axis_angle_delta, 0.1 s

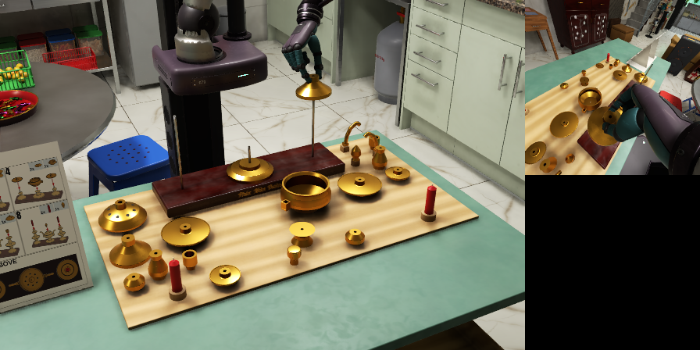R 403 178 261, 40 13 -91, 34 -94 1, 12, tips 16 27 124, 16 62 126, 7 45 62, -11 43 56, -22 42 51. Base. Camera 1672 -467 809, -80 32 -50, 39 92 -3

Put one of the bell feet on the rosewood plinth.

position: 0.0 0.1 -2.5; rotation: 0.89 -0.44 0.08 0.1; gripper: 0.0; thumb: 0.2 2.2 -0.7; index: 0.3 -2.3 -0.9; middle: 0.0 -0.1 0.1; ring: 0.0 0.0 0.0; little: 0.0 0.0 0.0
base: 0.0 0.0 0.0
